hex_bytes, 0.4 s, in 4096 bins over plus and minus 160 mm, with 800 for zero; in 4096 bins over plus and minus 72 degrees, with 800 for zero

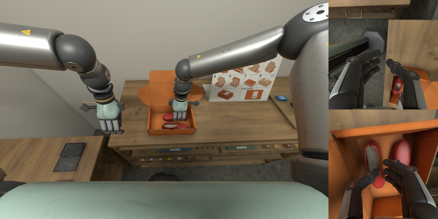R 81 538 357, 1 100 -5, 0 -5 -100, 8, tips 0 -18 143, 23 9 146, 0 8 145, -23 10 146. L -201 423 223, -1 98 -21, 0 21 98, 13, tips 0 16 145, 23 -15 147, 0 -15 147, -23 -15 147. Base. Head 0 53. Camera 595, 0 80 60, 100 0 0

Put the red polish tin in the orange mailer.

8A08DC4087E97FE7FFE4780080C80F80084780D80084580D80082A7FF800800800800800800E54800800800800800800800800800800800800800800800800800
